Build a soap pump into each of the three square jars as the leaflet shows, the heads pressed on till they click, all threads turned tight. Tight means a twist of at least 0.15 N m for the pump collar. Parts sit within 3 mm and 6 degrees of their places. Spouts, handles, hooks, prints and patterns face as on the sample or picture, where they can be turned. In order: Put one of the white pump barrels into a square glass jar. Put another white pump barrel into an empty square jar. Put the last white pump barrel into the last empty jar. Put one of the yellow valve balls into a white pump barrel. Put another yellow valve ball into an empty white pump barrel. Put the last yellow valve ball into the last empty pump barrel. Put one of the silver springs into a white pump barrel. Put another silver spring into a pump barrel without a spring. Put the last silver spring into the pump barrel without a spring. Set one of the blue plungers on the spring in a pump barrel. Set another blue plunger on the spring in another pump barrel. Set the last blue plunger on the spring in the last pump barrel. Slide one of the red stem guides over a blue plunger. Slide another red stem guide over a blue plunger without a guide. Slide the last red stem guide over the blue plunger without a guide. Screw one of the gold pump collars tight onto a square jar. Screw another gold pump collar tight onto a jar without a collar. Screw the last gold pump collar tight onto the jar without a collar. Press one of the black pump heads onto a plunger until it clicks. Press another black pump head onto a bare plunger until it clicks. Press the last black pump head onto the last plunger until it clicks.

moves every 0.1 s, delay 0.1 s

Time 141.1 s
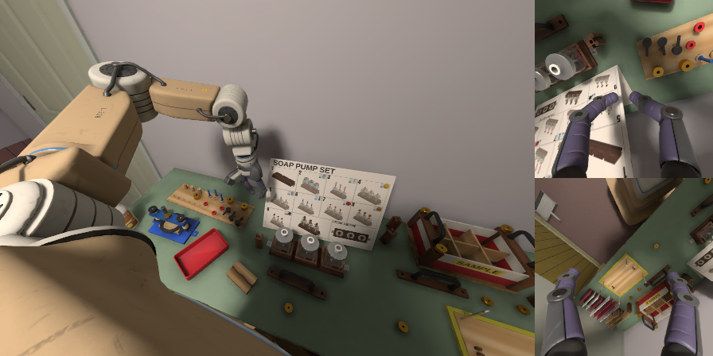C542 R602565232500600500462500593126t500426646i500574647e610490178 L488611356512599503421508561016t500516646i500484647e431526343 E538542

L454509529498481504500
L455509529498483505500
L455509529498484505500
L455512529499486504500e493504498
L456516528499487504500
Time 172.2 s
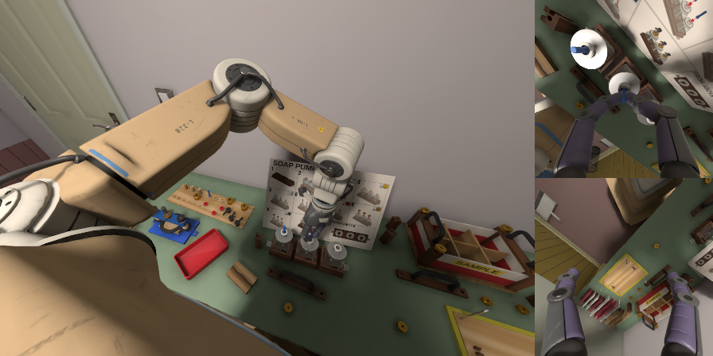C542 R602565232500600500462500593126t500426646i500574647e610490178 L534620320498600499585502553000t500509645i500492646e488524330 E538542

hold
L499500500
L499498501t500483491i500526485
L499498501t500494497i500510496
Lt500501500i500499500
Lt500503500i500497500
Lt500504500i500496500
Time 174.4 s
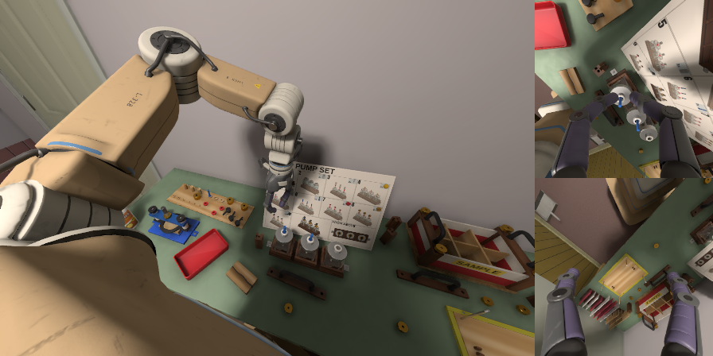C542 R602565232500600500462500593126t500426646i500574647e610490178 L506607339499600498573502568015t500516646i500484646e460515340 E538542

L453503530501486500500e459503504
L453503531501486500500e459506502
L452503531501486500500e460509500
L453503531501485500500e465506497
L453503531501485500500e469507496
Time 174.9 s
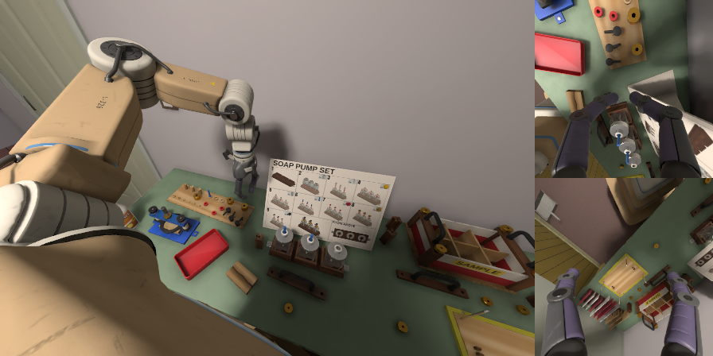C542 R602565232500600500462500593126t500426646i500574647e610491178 L479610357500600499552501586015t500516646i500484646e433518342 E538542

L453502531501485501500
L452502531501486501500
L452503531501486500500
L453503531501487500500
L454503530501488501500
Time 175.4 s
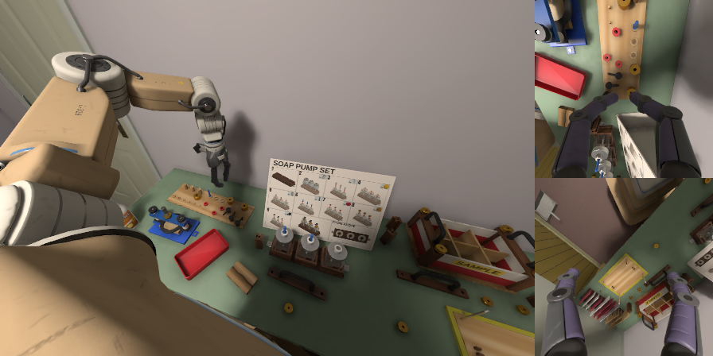C542 R602565232500600500462500593126t500426646i500574647e611491178 L455612374501600499528501596015t500516646i500484646e419523339 E538542

L455506530501489501500
L459516527501490500500e499518503
L466527523501491500500e505525506
L477538515501493501500e509529507
L489541507501495501500e509529507
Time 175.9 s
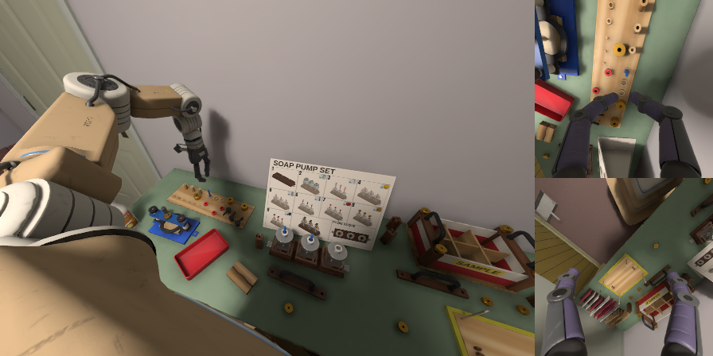C542 R603565232500600500462500593126t500426646i500574647e611491178 L436623387501600499511501599015t500516646i500484646e419533340 E538542

L497532501
L501519499
L502508499
L501502498501500500500
hold
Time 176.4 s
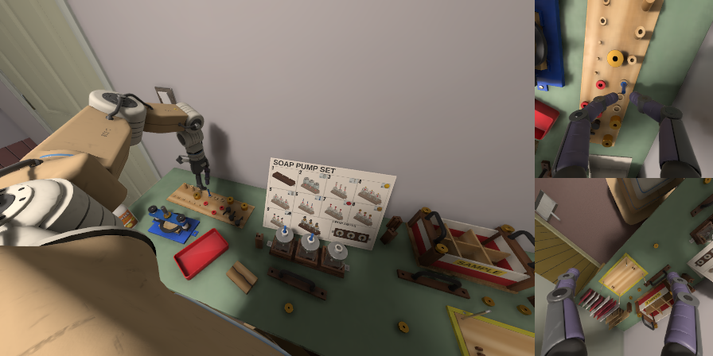C542 R602564232500600500463500593126t500426646i500574647e610490177 L435633388500600499509501600015t500516646i500484646e421539341 E538542

hold
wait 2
L501498498
L502497498
L502497498
hold
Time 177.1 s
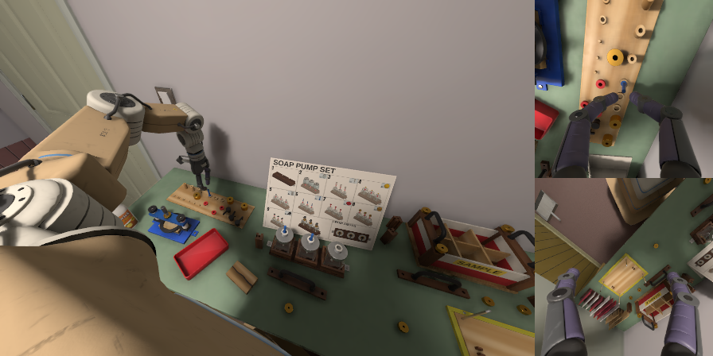C542 R602564232500600500462500593126t500426646i500574647e610490178 L435633388500600500509500600015t500516646i500484646e420538341 E538542

hold
L500503498
L501508498
L501513499
L500515499
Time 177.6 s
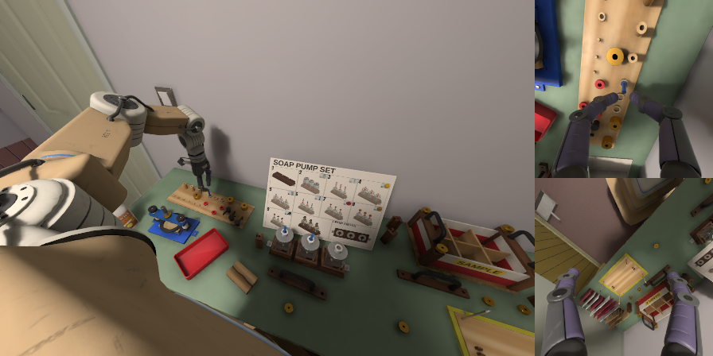C542 R602564232500600500462500593126t500426646i500574647e610490178 L435635388500600500509500600015t500516646i500484646e421539341 E538542

L500513498
L500508498
hold
hold
hold
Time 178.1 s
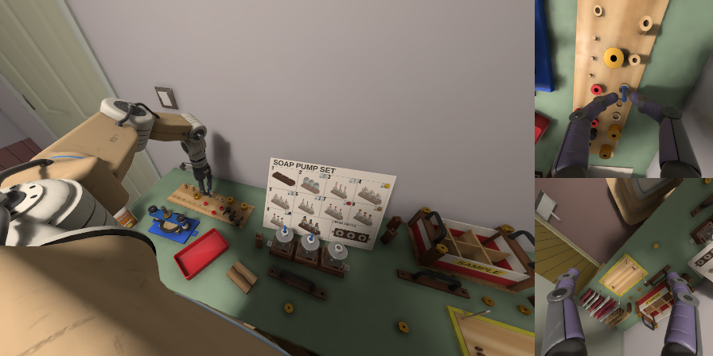C542 R602564232500600500462500593126t500426646i500574647e610490178 L435641388500600500509500600015t500516646i500484646e423543342 E538542

Lt500495500i500505500
hold
Lt500495500
Lt500495500i500505500
Lt500495500i500505500
Lt500497499i500505498
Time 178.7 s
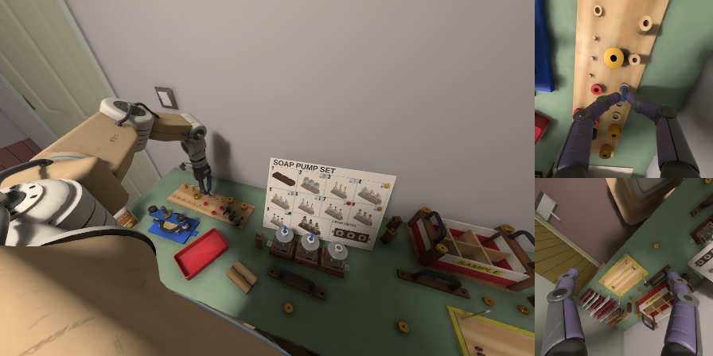C542 R602564232500600500462500593126t500426646i500574647e610490178 L435641388500600500509500600005t500510646i500489647e422543342 E538542

Lt500490495i500516492
L500499499t500483490i500526485
Lt500481489i500528483
Lt500481490i500528484
hold
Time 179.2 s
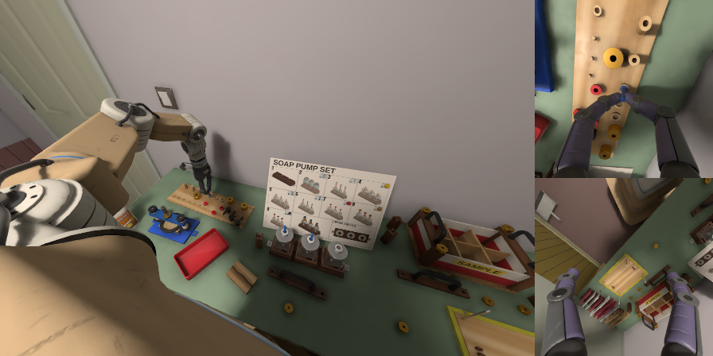C542 R602564232500600500462500593126t500426646i500574647e610490178 L435641388500600500509500600001t500508645i500491646e423543342 E538542

hold
L500491498
L500483498
L500469499
L501456499
L503447497500501500500
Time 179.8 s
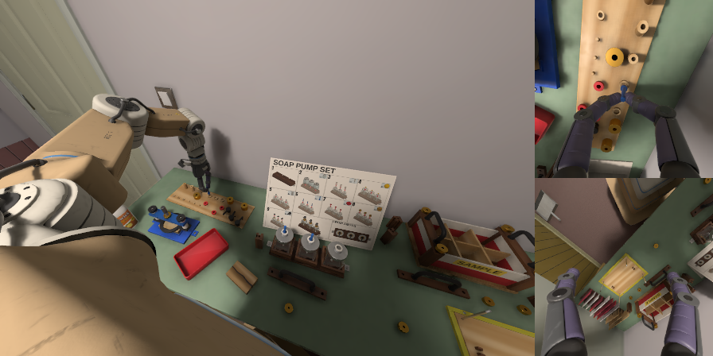C542 R602564232500600500462500593126t500426646i500574647e610490178 L435632388500600500509500600001t500508645i500491646e419537341 E538542

L507444494500503500500
L517449487500506500500
L529457480499509501500e502477498
L539473473499511501500e507480500
L547485469499513500500e512482502
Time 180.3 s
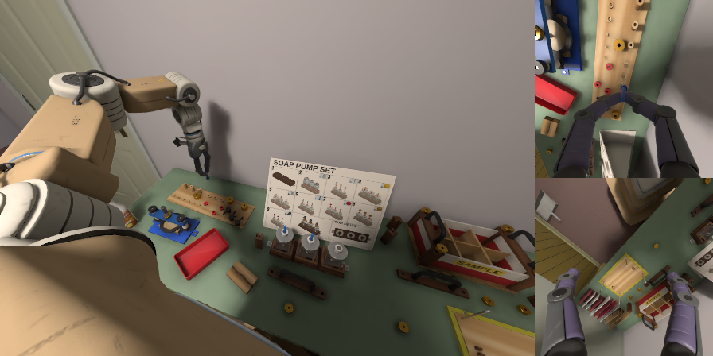C542 R602564232500600500462500593126t500426646i500574647e611490178 L442610384501600501517499599001t500508645i500491646e416528339 E538542

L548495467499515500500e515489504
L550496466499516500500e520491506
L550498466499517500500e524493507
L550498467499518499500e529493507
L549498467499519499500
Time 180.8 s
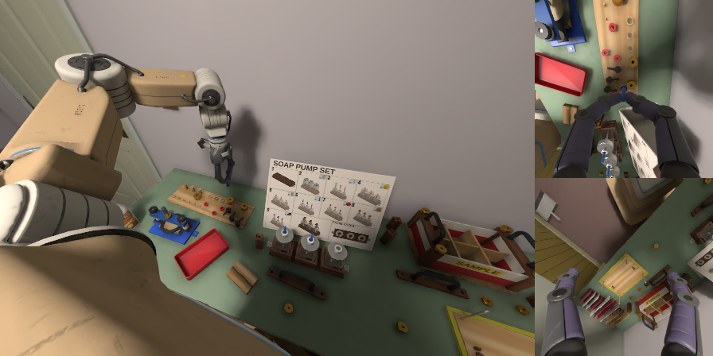C542 R602565232500600500462500593126t500426646i500574647e611491178 L467607368499600501542500591001t500508645i500491646e424522340 E538542

L549498467499519499500
L549498467500519499500
L550498467500520499500e544488501
L548497468499520500500e547485497
L548497468499520500500e549490495
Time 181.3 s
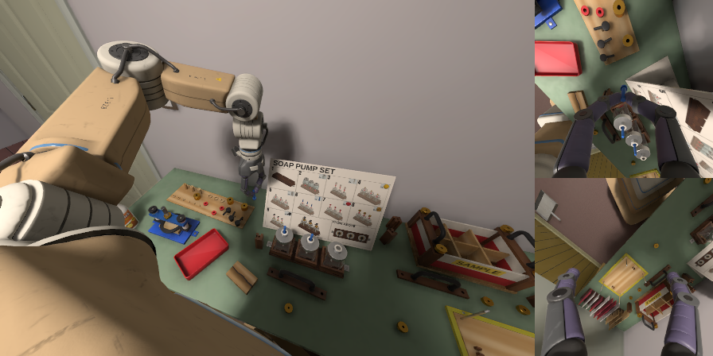C542 R602565232500600500462500593126t500426646i500574647e610490178 L495606350500600501573500568001t500508645i500491646e448516342 E538542

L548498467500519499500e547495493
L549498468500518499500
L547497469500517499500
L548497468500517499500
L548498468500516499500
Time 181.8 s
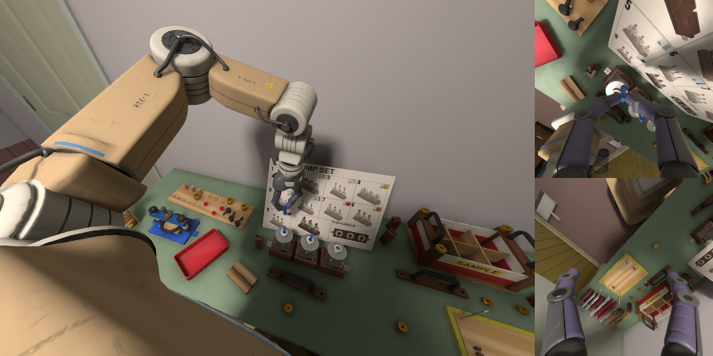C542 R602565232500600500462500593126t500426646i500574647e610490178 L517606335500600500590500543001t500508645i500491646e468514338 E538542

L549498468500515500500
L548498468500513500500
L546499469500511499500
L542505472500508499500
L536511476500506499500
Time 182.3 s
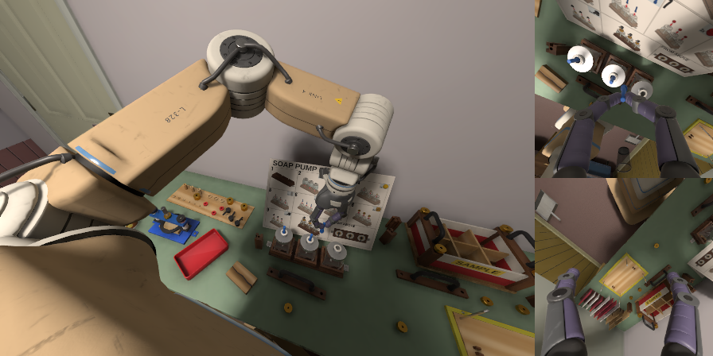C542 R602565232500600500462500593126t500426646i500574647e610490178 L543605319499600500598501519001t500508645i500491646e492516324 E538542

L523515485
L509513494
L501508499
L498502500
hold
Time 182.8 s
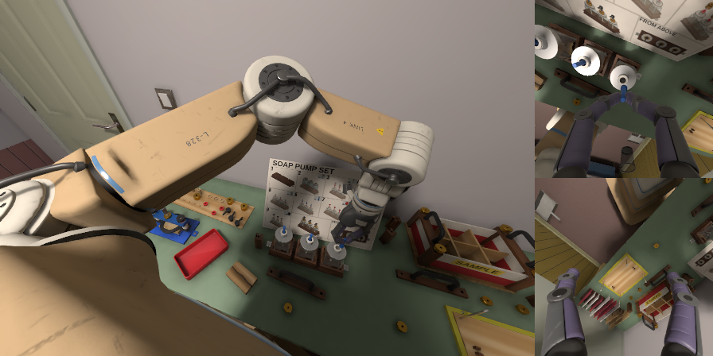C542 R602565232500600500462500593126t500426646i500574647e610490178 L554612312500600500599500514001t500508645i500491646e502522315 E538542

hold
hold
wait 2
L496499501
hold
hold
